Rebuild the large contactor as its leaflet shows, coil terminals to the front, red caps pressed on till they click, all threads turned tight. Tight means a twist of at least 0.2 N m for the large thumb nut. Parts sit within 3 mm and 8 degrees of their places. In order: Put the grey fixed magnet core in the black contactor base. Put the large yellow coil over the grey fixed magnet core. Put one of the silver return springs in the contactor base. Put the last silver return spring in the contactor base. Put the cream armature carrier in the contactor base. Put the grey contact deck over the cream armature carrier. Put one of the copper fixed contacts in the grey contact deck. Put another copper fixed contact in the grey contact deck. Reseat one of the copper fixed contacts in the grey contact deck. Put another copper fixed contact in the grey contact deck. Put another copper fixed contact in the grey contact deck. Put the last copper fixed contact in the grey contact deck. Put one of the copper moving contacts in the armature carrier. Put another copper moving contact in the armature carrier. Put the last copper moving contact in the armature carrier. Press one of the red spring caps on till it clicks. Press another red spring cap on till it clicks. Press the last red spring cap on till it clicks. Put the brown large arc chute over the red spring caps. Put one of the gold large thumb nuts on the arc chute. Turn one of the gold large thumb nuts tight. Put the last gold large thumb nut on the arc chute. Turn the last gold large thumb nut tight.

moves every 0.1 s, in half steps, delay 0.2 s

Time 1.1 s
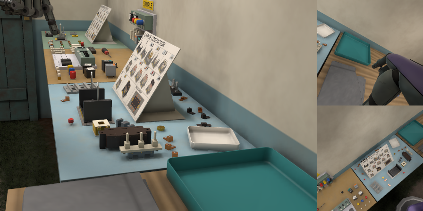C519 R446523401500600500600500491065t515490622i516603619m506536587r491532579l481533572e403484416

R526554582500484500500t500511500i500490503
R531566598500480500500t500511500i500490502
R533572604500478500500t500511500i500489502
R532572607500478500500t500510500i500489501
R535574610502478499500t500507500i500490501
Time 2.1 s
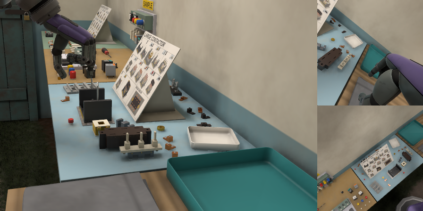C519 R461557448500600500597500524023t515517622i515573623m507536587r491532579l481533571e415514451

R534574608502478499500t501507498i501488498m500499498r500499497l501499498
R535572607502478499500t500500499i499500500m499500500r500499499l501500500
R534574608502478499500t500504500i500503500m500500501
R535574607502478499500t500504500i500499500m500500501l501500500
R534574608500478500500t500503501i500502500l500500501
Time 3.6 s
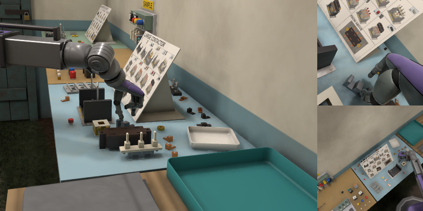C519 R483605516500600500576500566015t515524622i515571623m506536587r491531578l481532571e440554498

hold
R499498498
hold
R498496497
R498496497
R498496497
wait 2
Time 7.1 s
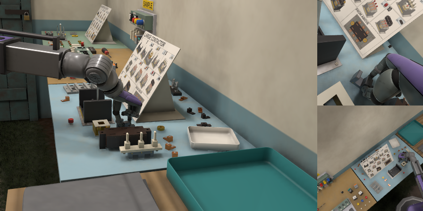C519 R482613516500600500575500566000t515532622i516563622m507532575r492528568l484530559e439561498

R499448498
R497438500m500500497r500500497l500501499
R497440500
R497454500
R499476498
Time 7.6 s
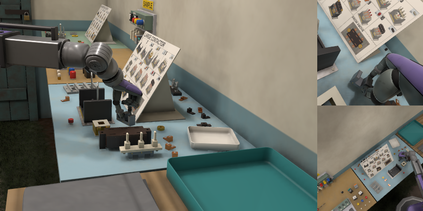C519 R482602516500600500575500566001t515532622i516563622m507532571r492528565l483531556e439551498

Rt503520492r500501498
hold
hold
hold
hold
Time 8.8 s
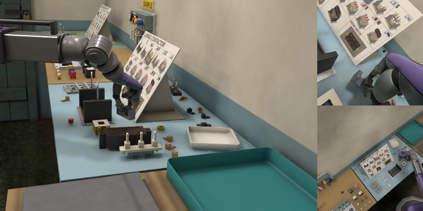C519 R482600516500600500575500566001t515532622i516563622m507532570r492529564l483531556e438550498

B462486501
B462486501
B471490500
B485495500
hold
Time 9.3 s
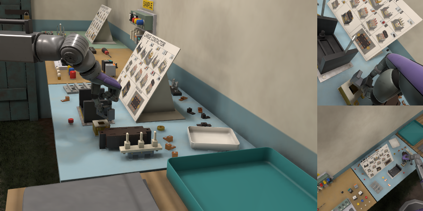C519 R463599511500600500575500566001t515532622i516563622m507532570r492529564l483531556e420550493

hold
hold
hold
hold
hold
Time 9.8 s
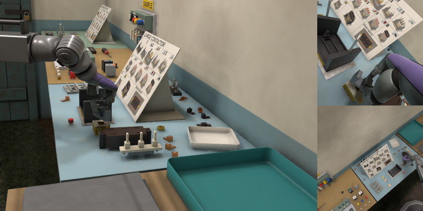C519 R463599511500600500575500566001t515532622i516563622m507532570r492529564l483531556e420550493

R495478509
R490456523
R487428538
R484412548
R484400551500502500500
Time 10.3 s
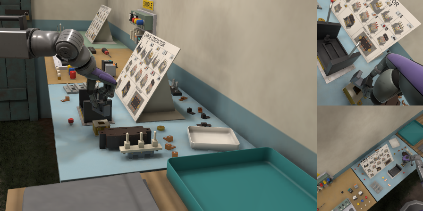C519 R461592515500600500575500566001t515532622i516563622m507532570r492529564l483531556e418544497

R483402549
R482420552500502500500
R481448560500504500500
R476474577501510502500
R472492591501514502500
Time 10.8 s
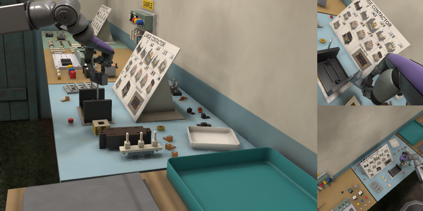C519 R458573528500600499576501564001t515532622i516563622m507532570r492529564l483531556e414527509

R472508585500518500500
R476522570500522500500
R484552548501522502500
R489580531501522502500
R494598518500522500500
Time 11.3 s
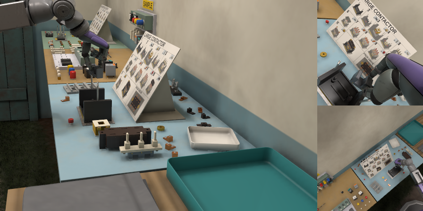C519 R452577547498600499586502551001t515532622i516563622m507532570r492529564l483531556e406531527

R493598511500524500500
R495580506500520500500
R496558501502514499500
R498530497
hold
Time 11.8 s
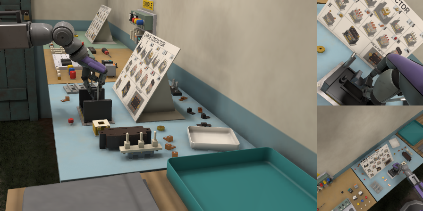C519 R451599550498600500593502536001t515532622i516563622m507532570r492529564l483531556e403549532

hold
hold
Rt502520493i504479494
R499496498
R499500498500502500500
R499506498
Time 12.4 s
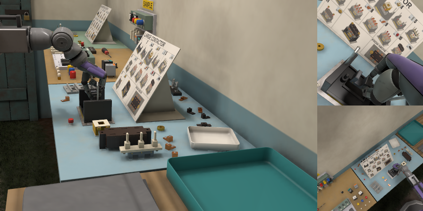C519 R451601550498600500594502535001t515532622i517563623m507532570r492529564l483531556e403550532

R497508500500504500500
R496508498
R496508498500504500500t504521492
R498508497
R499508498500504500500
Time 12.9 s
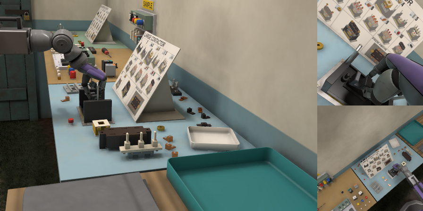C519 R451603550498600500594502533001t514531622i519562623m507532570r492529564l483531556e402553533

R499508498
R499508498t505521492
R498508497
R498508497
R499508498
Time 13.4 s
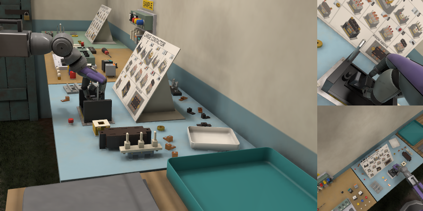C519 R451606550498600500595502531001t514531622i519562623m507532570r492529564l483531556e402555533

R499508498t505522492i500481494
R499508498
R496508498
R499508498
R499508498
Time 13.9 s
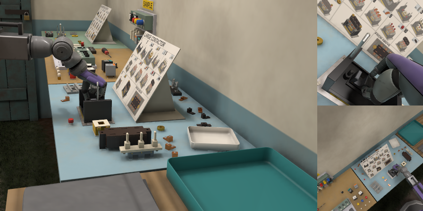C519 R451609550498600500595502531001t517531623i516563622m507532570r492529564l483531556e402558533

R499508498
R497494500
hold
hold
hold
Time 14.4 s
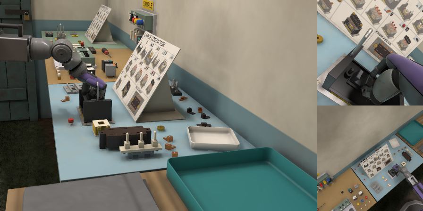C519 R451610550498600500595502531001t516532622i516563622m507532570r492529564l483531556e402558533

hold
hold
R497492500
R497488500
hold
Rt502521492
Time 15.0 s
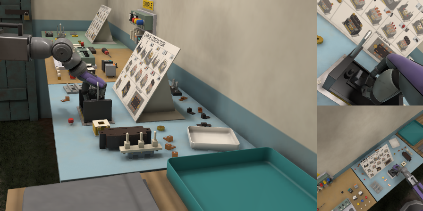C519 R451609550498600500595502531001t516532622i516563622m507532570r492529564l483531556e402557533

hold
hold
R499496498
hold
R500496497498494501500
R500496497497490502500
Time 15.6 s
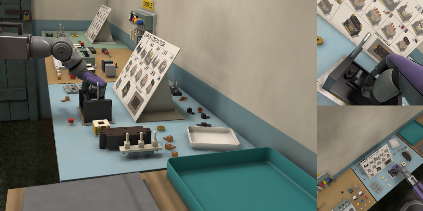C519 R451609550498600500595502531001t517532622i516563622m507532570r492529564l483531556e402557533

R500498497
R499502498
R498504497
R498504497
R499504498t501520492
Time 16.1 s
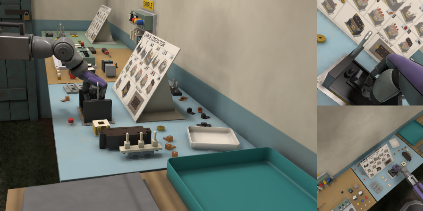C519 R451610550497600499594504535001t517532622i516563622m507532570r492529564l483531556e403557533

R499504498
hold
R499496498
hold
hold
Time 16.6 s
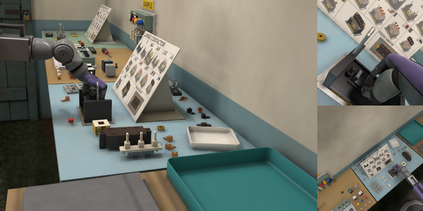C519 R451611550497600499594503535001t516532622i516563622m507532570r492529564l483531556e403558533

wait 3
R498498497t500518493i503483495
Rt500508498i501493499r500500499
Rt500499500i500501500r500500499
Rr499500500
Rt500499500r499500500
Ri500501500r500500499
R499498498t500498499i500502500m500500501r501500500l500500501
Rt499494499i499506500m500500503r500500503l500499503
Rt499494499i499507500m500499507l500500504
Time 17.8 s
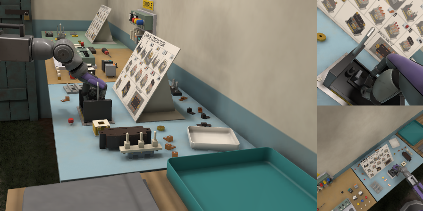C519 R451611550497600499594503535005t516529623i516565623m507532570r492529565l483531556e403558533

Rt499496500i499504500m500502510r499502509l500500506
Rt499499500i500501500m500502507l500501510
Rm500502504r500501505l500500506
Rt500501500m500501503r500501503l500500504
Rm500501503r500501503l500501502
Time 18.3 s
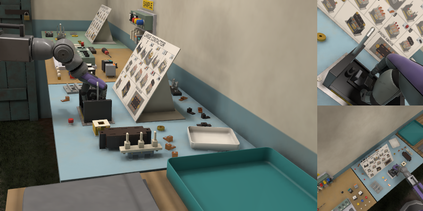C519 R451611550497600499594503535014t515524622i515571623m507533580r491530575l483531566e403558533

Rm500501503l500501502
Rm500501503l500501502
Rm500501503l500501503
Rm499501503
R499490498t500498500i500502500m499501502
R499468498t500494500i500506500
R499438498t500491500i500509500m500501501l500500501
R501410494t500489500i500511500
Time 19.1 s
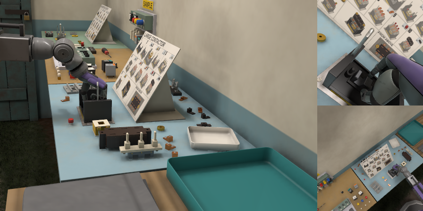C519 R451608550497600499594503535017t515523622i515573623m506536586r491532578l482533570e403556533

R504398482t500488500i500511499
R510404461500498500500t500492500
R517420441500494500500
R522434424500486500500
R526456416499478498500
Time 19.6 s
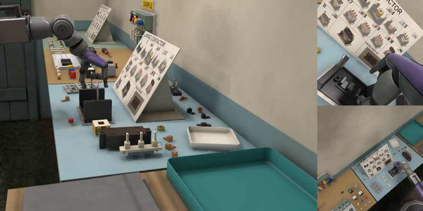C519 R453587544497600498593503537038t515509622i515586623m506536587r491532578l482532570e405539527

R528498415498466497500
R526534416495452496500
R522550427494438495500
R519550437495428494500
R513546452497422492500
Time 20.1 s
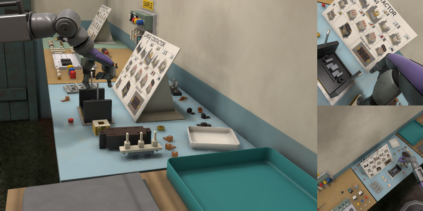C519 R459586526500600495579503561038t515508622i515587623m506536587r491532578l482532570e413537511

R509540463498422491500
R503536472497422490500
R503532478500422490500
R502530483501424492500
R501526489501426492500
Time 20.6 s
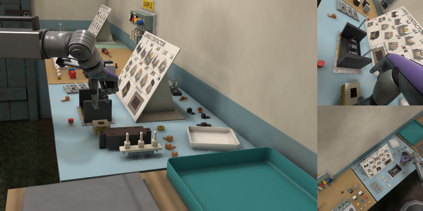C519 R463598515511599496519501598038t515508622i515587623m506536587r491532578l482532570e430548492

R499520493502436493500
R499518496502448496500
R498526497500464497500
R497530500500480497500
R497520500500492500500
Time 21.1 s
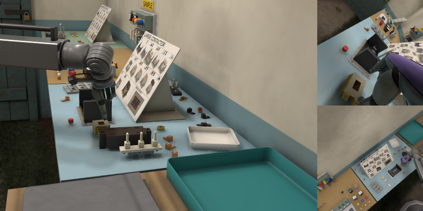C519 R463604514517598505469500595038t515508622i515587623m506536587r491532578l482532570e442554489

hold
hold
R495504494
R491512489500502500500
R491516489
